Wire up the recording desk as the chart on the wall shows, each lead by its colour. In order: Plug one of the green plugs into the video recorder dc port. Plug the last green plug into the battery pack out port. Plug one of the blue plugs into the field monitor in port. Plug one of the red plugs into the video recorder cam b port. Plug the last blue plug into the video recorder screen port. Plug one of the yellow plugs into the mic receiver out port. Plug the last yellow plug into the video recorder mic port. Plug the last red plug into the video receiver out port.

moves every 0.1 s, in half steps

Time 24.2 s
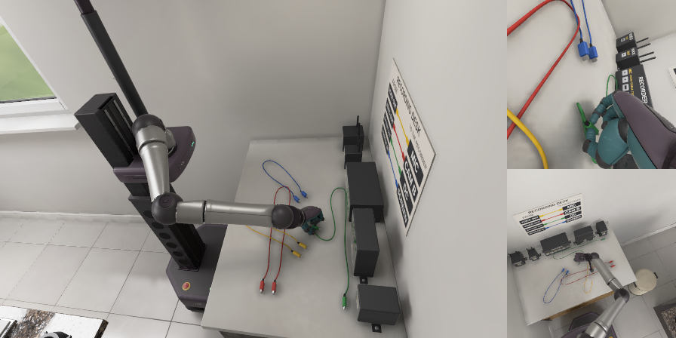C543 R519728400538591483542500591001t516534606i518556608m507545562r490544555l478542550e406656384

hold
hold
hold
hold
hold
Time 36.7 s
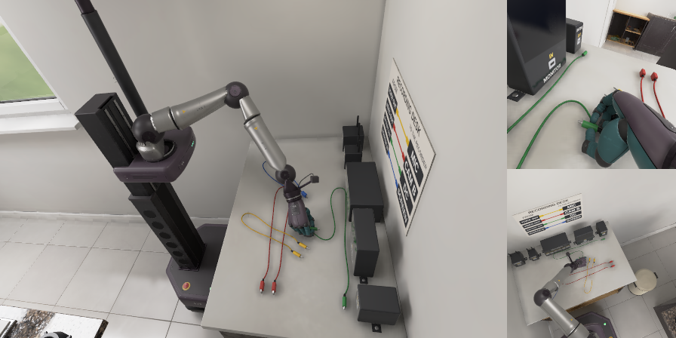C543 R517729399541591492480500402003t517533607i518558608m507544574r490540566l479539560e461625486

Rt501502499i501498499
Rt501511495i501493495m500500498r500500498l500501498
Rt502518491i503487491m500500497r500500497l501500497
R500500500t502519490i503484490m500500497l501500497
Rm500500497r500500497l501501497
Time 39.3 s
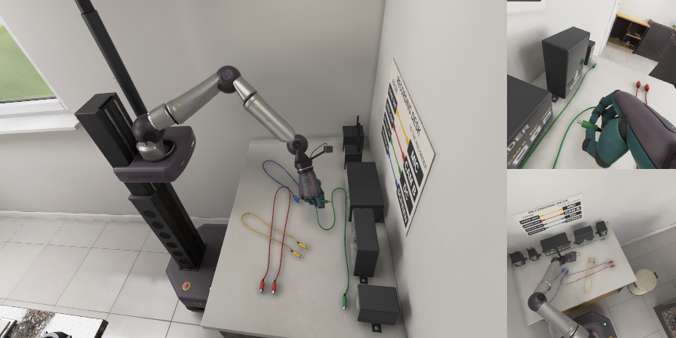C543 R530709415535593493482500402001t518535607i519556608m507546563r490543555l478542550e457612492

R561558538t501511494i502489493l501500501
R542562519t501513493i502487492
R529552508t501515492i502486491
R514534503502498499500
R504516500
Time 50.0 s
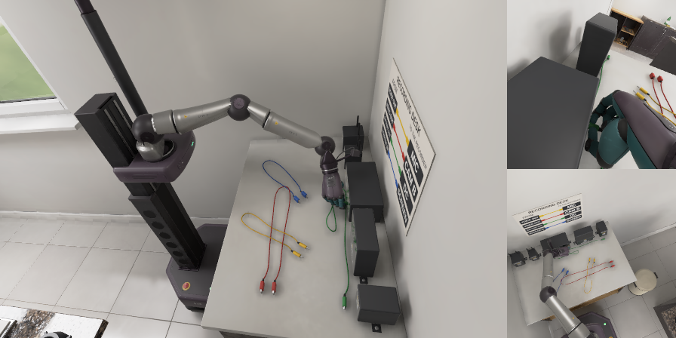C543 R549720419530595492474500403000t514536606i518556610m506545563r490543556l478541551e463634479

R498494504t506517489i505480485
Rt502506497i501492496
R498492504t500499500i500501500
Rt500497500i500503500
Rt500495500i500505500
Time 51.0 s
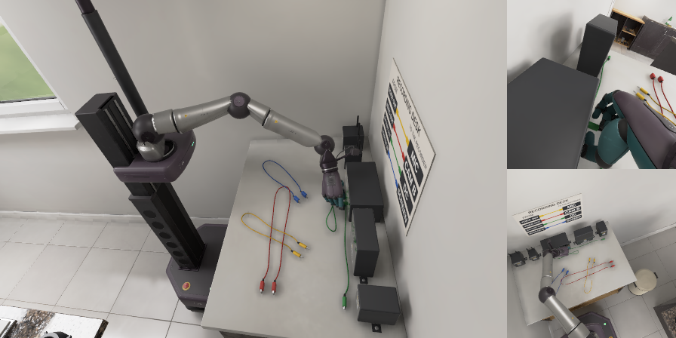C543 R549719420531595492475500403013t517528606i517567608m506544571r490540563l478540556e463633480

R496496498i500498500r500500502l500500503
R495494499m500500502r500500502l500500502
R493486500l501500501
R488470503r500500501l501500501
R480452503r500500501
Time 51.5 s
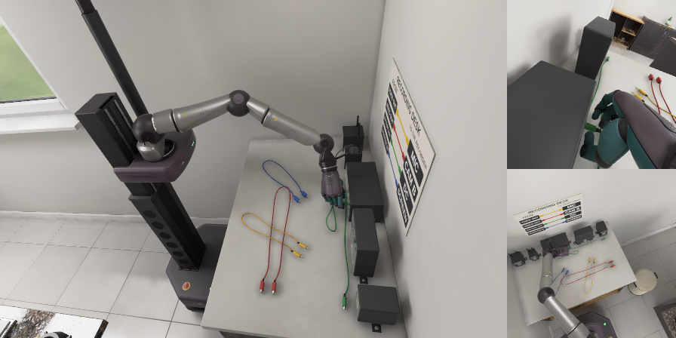C543 R548717420531595492475500403012t517528607i517566608m506544574r490540566l479540559e462631481

R466434506l500499501
R449424508
R430424512
R414430513
R406438515
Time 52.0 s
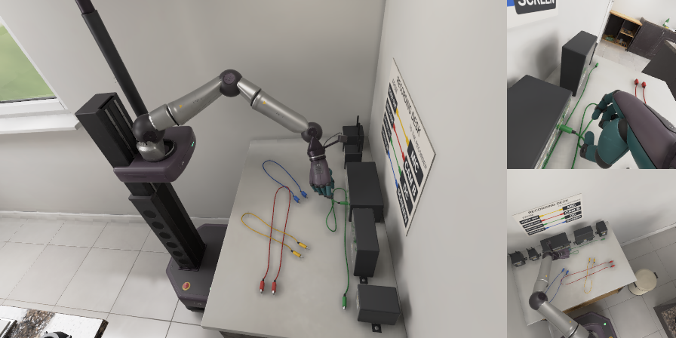C543 R537703422531595492475500403012t517528607i517566608m506544574r490540566l478539560e458615491

R403446515
R414456513
R429466511
R455478507
hold
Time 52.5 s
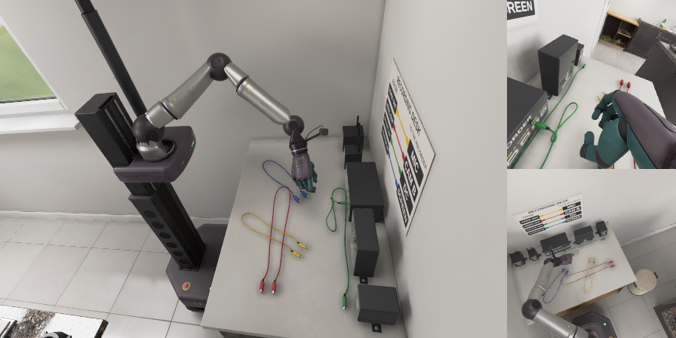C543 R523696424531595492475500403012t517528607i517566608m506544574r490540566l478539560e450601499

hold
hold
hold
B500499500
B499490500
B499476500
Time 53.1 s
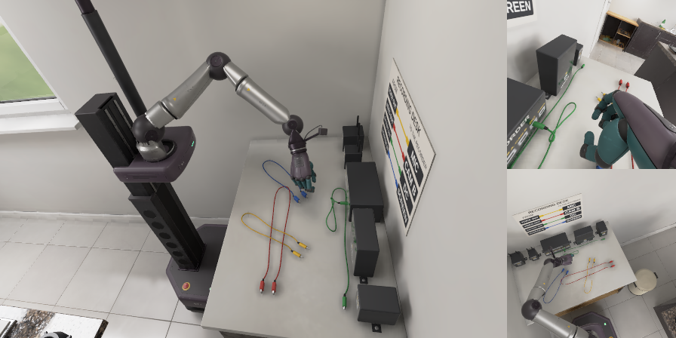C543 R522695424531595492475500403012t517528607i517566608m506544574r490540566l478539560e449601499

B499463500
B498460500
B498468500
B499484500
hold
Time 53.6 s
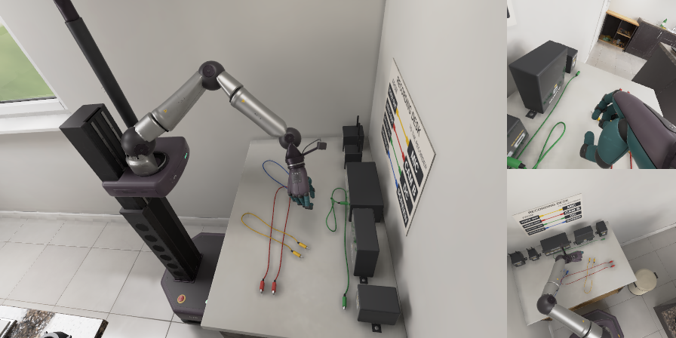C543 R518695405531595493475501403012t517528607i517566608m506544574r490540566l478539560e445601482

R500500507
hold
hold
hold
hold
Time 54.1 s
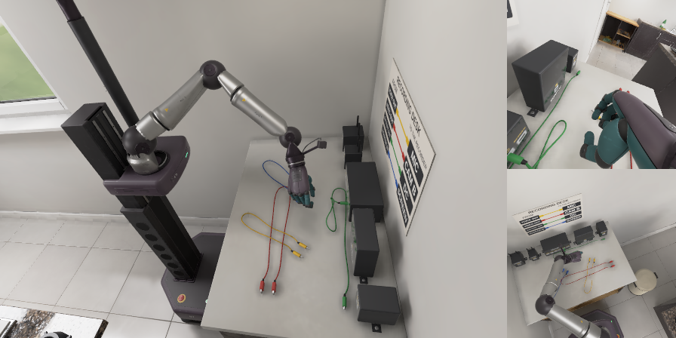C543 R518695407531595492475500403012t517528607i517566608m506544574r490540566l478539560e446601483

hold
hold
Rt500498502i499502504
Rt501490511i498513513
Rt501477517i497528516
Rt499467514i499530511
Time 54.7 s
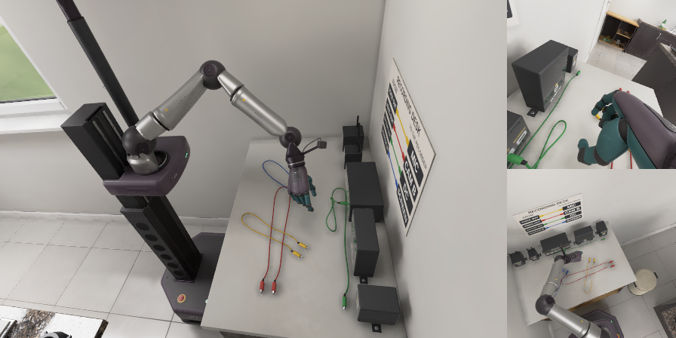C543 R518695407531595492475500403040t518511622i514589624m506544574r490540566l478539560e446601483

Rt498471505i501523502
Rt497483499i501511498
hold
hold
R499484487500492504500t500502501i500497501
R502472473501484509500t500511501i500489500
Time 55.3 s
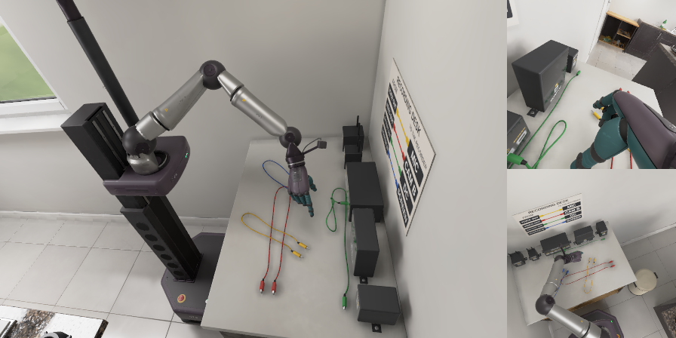C543 R518695407531595492476500403069t515488623i515601625m506544574r490540566l478539560e446600482

R505466455501474513500t500512501
R508472444500466519500t500512501i500491499
R510480435498460520500i500490499
R510488433497458523500i500487500
R511494430497456523500t500502498i500487500
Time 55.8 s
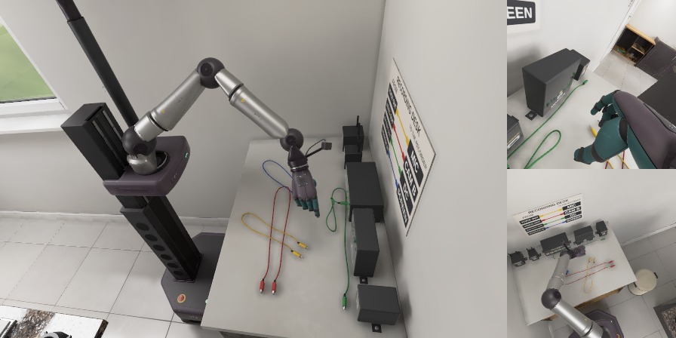C543 R520691397520598497498498400044t515504625i515581625m506544574r490540566l478539560e447594471

R511498430495456522500t500507499i500488500
R512500432494456520500t500509499i500488500
R510504433492456521500t500511500i500489500
R510504433492456521500t500511500i500496500
R510508433489456521500t500511500i500497500
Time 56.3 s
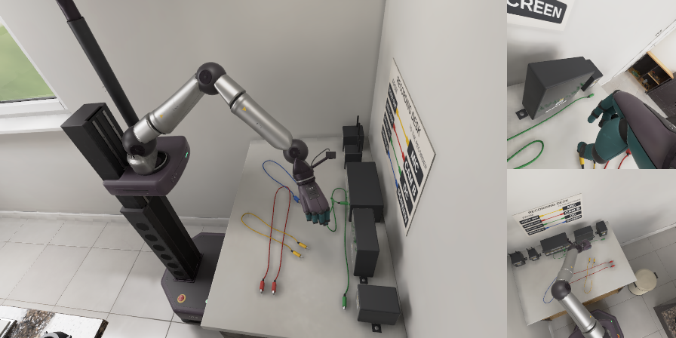C543 R522691383505600497529496404023t515516624i515565625m506544574r490540566l478539560e450593456

R510508433488456519500t500511500
R510512435485456518500t500511500
R510512435485456518500t500509498i501488497m500500499r500500499l501500499
R510514435484458517500t500503500i500499500m499500500r500499500l501500500
R509516434483458515500t501510497i502490497m500500499r500500499l500500499
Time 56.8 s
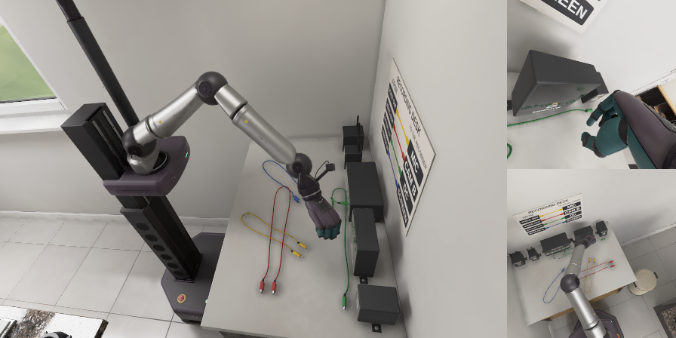C543 R525693370493599487557493418005t515531623i516557624m506544574r490540566l479539559e451595443

R508518436483456515500t502522492i503482492m500500497r500500497l500500498
R508520436482456513500t500498501i499505501m500500501r500501500l500500501
R508520436481456511500t499491503r500500501l500500501
R506524438478456511500m500500502r500500502
R506526438478456511500
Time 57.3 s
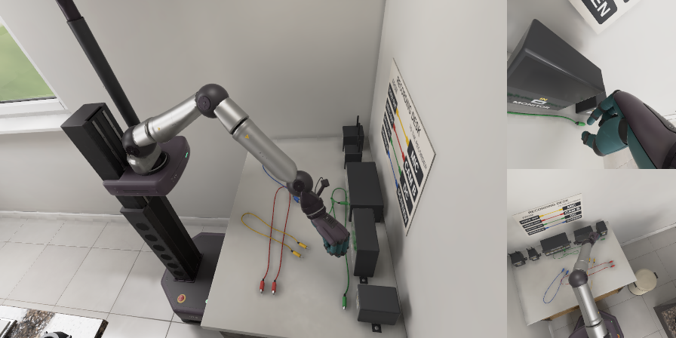C543 R527698357490595472580491440006t515532624i516561625m506544575r490540566l478539559e452599431

R506530438477456509500
R506534438479458508500
R506540440480460505500
R504542449482464504500
R502544461485472502500
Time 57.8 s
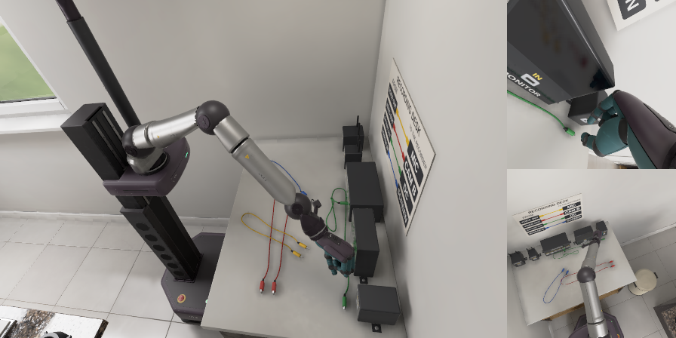C543 R529705344495590456594489467008t515530624i515562625m506544575r490540566l478539560e452606419

R500542474491480501500
R500530484495488499500
hold
hold
hold
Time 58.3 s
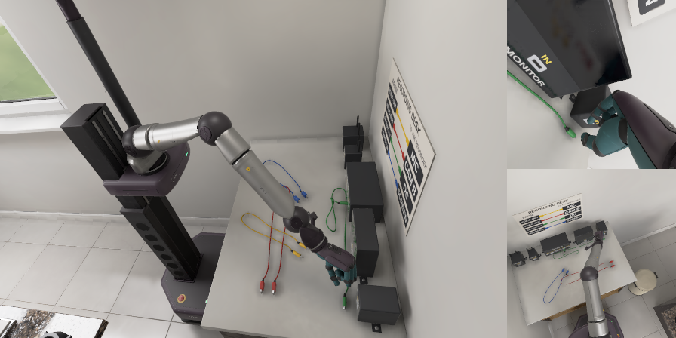C543 R530710340499588452596488476008t515530624i515562625m506544575r490540566l478539560e452611415

hold
hold
hold
hold
R498498504
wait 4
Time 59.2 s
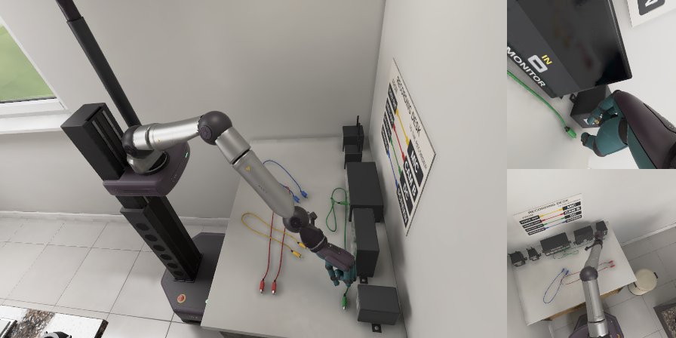C543 R530710341499588452596488476008t515530624i515562625m506544575r490540566l478539560e452611416

R503514501
R504532500
R507546500500502500500
R509550499
R505548497
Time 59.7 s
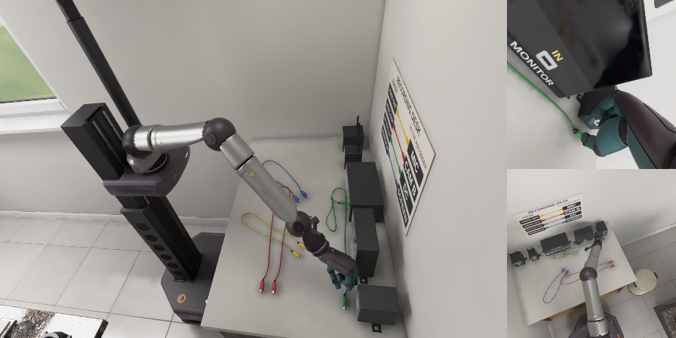C543 R531717340499588452596488475008t515530624i515562625m506544575r490540566l478539560e453617416

R499544491
R498536492
R497528495
R498518497
hold
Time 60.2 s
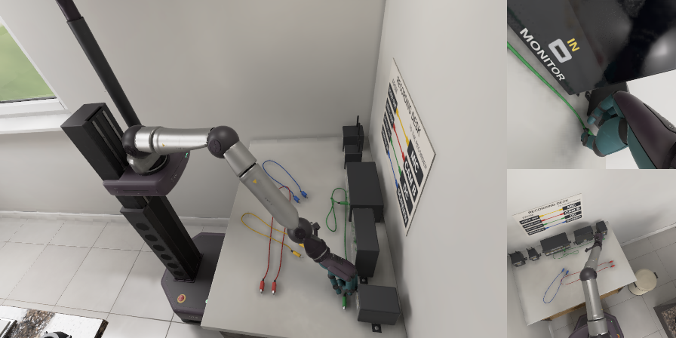C543 R531724339499588452596488475008t515530624i515562625m506544574r490540566l478539560e454624416

R496506498
hold
hold
Rt500505500i500496500
hold
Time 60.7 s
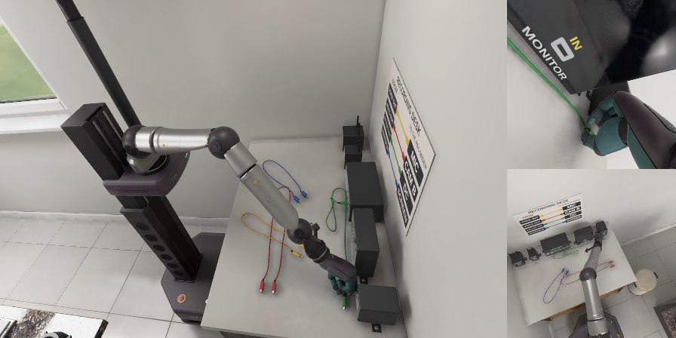C543 R531724339499587452596487476004t515533624i516560625m506543574r490540566l478539560e455625416

Rt500505500i500496500
Rt500504500i501496500
Rt500504500i501496500
Rt500504500i501496500
Rt500504500i500496500
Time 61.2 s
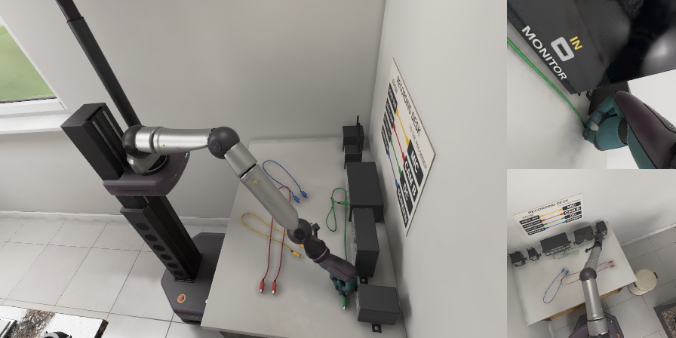C543 R531724339499587452596487476000t515539624i517555626m506543574r490540566l478539560e455625416

Rt500504500i500496500
Rt500499500i501495499
Rt500502499i500498499
Rt501507498i501494498m500500499r500500499
Rt501510497i501492497m500500497r500500497l501501498
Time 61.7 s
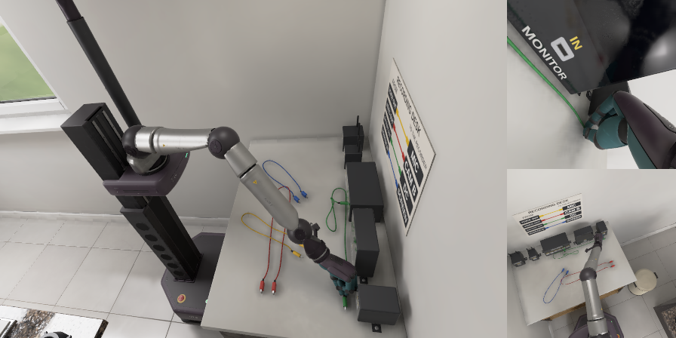C543 R531724339499587452596487476000t515541624i517552625m506543573r490540565l478539559e455625416

hold
Rm500500497r500500497l501500497
Rm500500497r500500497l500500498
Rm500500497l500500498
Rt501505499i501495499m500500497r500501498l500501498
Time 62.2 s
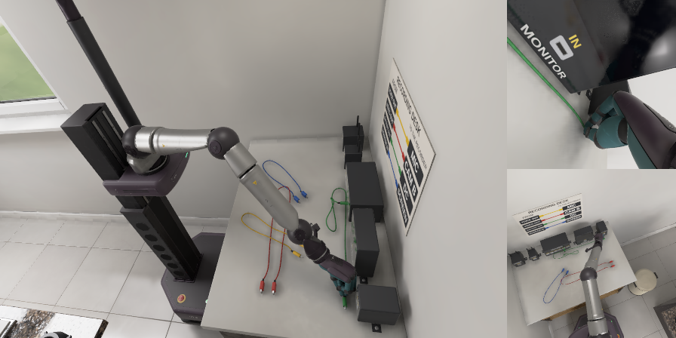C543 R531724339499588452596488475000t515541624i517552625m506543568r490540561l479540556e454625415

hold
hold
R492498502500490500500
R485498502500480500500t501506498i501495498
R474498504500466500500
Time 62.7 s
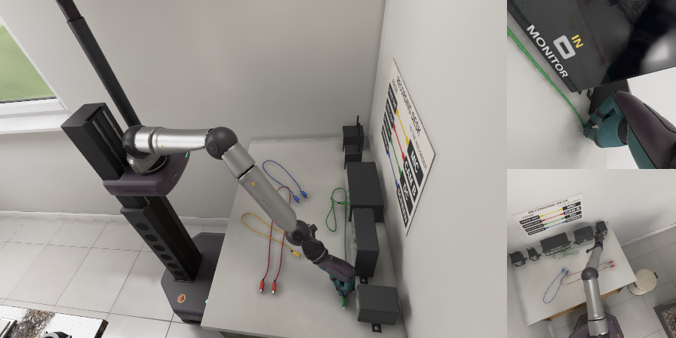C543 R530724339502588452597488481000t515541624i517552626m506543567r490541560l479540554e454623413

R467500504500456500500t501507498i501493498r499501499
R464498506500450500500t501508497i501492497m500501499l500500499e431460395
R464498506500448500500i501491497r500501498e422474388
R465496508502446499500l500500499e422482400
R465496508502446499500
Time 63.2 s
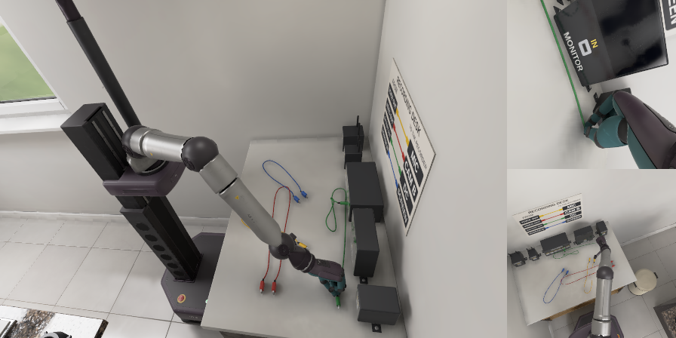C543 R524724340517587454598488514000t514542624i517552626m506544566r490542558l478541553e442617395

R460496508502446499500r500500501
R460498508503446501500t501509498i501490497r500500501
R458500507503446501500t502510497i502489496r499500500
R459500506501446502500t502511496i502488495m500500499r500501499l500501499
R459500506501446502500t502515495i502487495m500500498r500501498
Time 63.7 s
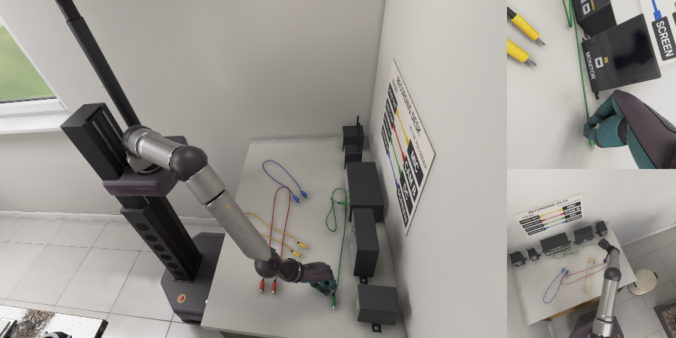C543 R518724341533587464586488549000t514540625i517549625m506544566r490542558l478541553e435617387

R461498505501446502500t503516495m500500498r500501498l500501498
R465500505501450502500t503517495m500500498
R467500504501456502500t502503500i500502501m500500503r500499502l501499502
R473498502502464499500t501502499m500499506r500498505l501498505
R479498504500474500500i500502501m500499507r500498506l501498506
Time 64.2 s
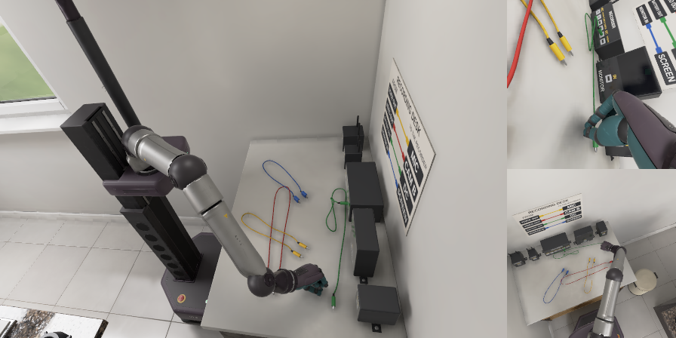C543 R512724342542588476567488573000t514540625i517552626m506544568r490541561l479540555e433622384

R488498503500484500500t501505498i501497499m500500505r500499505
Rt501506498i501495498m500500502r500500502l500500501
Rm500500499r500500499l500500499
Rm500500498r500500498l500500498
Rm500500498r500500498
Rm500500498l500501499
Rr500501499
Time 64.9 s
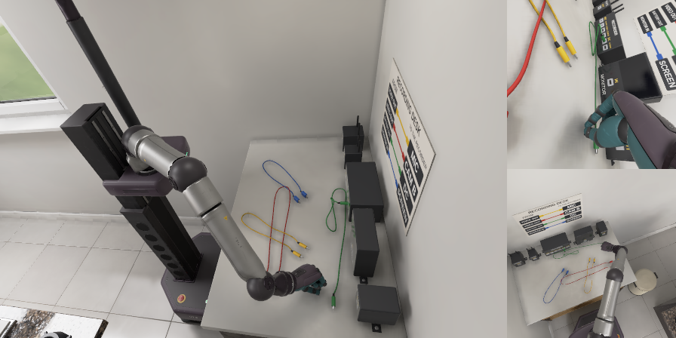C543 R511724342543588478563488576000t514542624i517552626m506544568r490541561l478540555e433623383

hold
R499498503
hold
Rt501504498i501496499
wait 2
R498498501502498499500t501502499i500498499
R498496501t501495500i499505500m500500502r500500502l501500501
Rt501487500i499513500m500500505r500498503l500500502
Rt500485500i498515500m500500506r500499504
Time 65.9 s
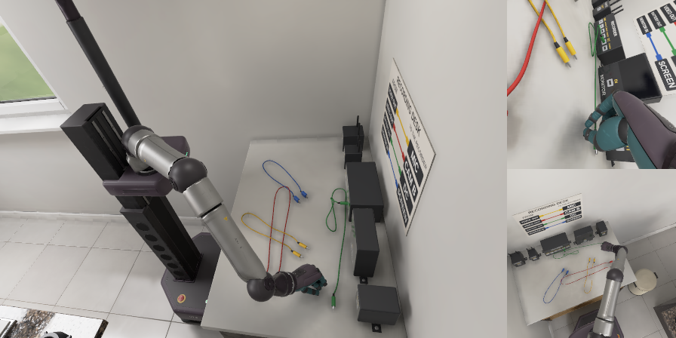C543 R511724342543588479563487577000t515536624i517557626m506543571r490541563l479540556e433624383

R497486502t500490500m500500502r500499503l500500502
R497472502m500500501
R491450508i499501500r500500501
R485436514l500499501e489434505
R485444514t500501500e489442505
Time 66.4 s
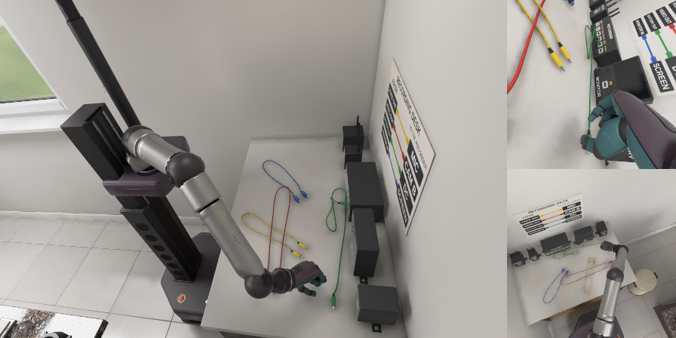C543 R510718343543588479563487577014t515526624i515568626m506543574r490540566l478540559e432618384

hold
hold
hold
hold
R499476517t500500501
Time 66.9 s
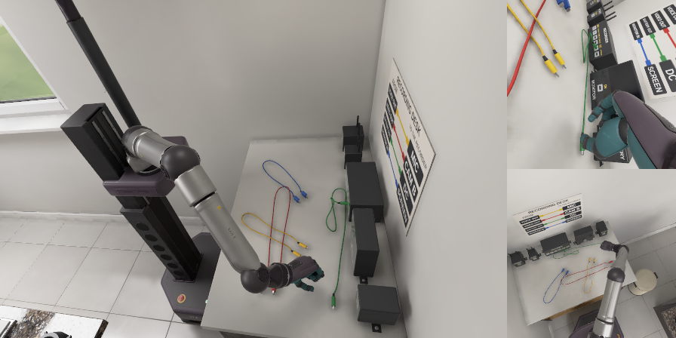C543 R509714344543588479563487577013t515527624i515567626m506543574r490540566l478539559e431613384

R501456537
R507436569
R510430597
R512430619
R509436626
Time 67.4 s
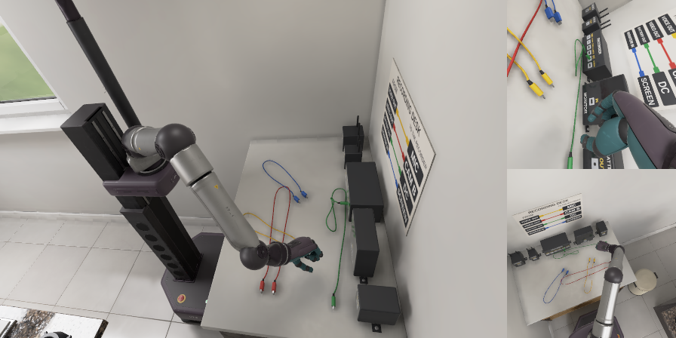C543 R510703357543588479563487577013t515527625i515567626m506543574r490540566l478539559e432598392

R509448614
R505462593e493442539
R502476557
R500488531
hold
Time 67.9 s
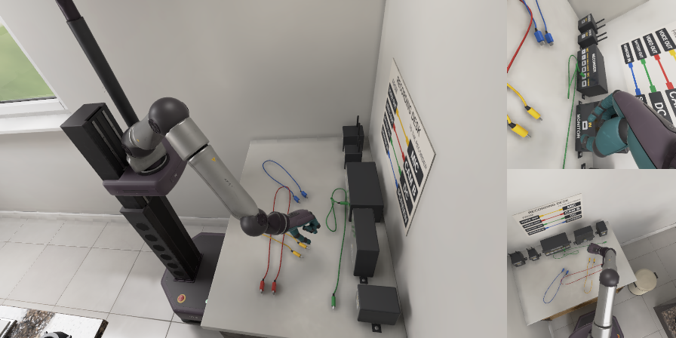C543 R512696374543588479563488577013t515527625i515567626m506543574r490540566l478539559e430587399

hold
hold
hold
B500496500
B500485500
B500469500
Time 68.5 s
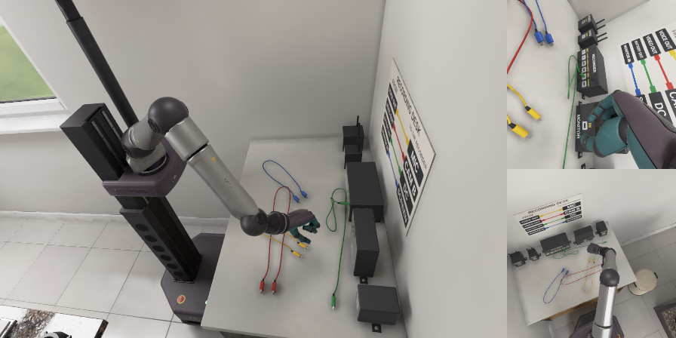C543 R511696372543588479563488577013t515527625i515567626m506543574r490540566l478539559e430587397

B500456500
B500448500
B501446500
B501451501
B500462501
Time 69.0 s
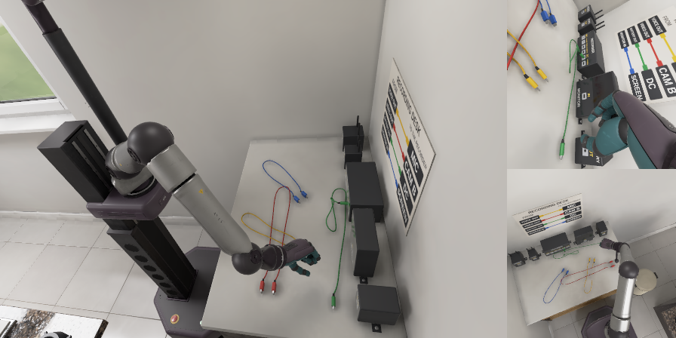C543 R507696345543588479563487577013t515527625i515567626m506543574r490540566l478539559e426587371

B500476500
hold
R500496507
hold
hold
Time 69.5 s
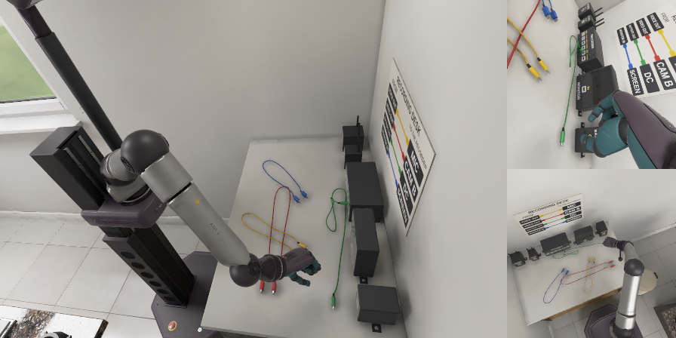C543 R506696341543588479563488577013t515527625i515567626m506543574r490540566l478539559e425586365

hold
hold
hold
hold
Ri499501501
Rt500494501i499508502
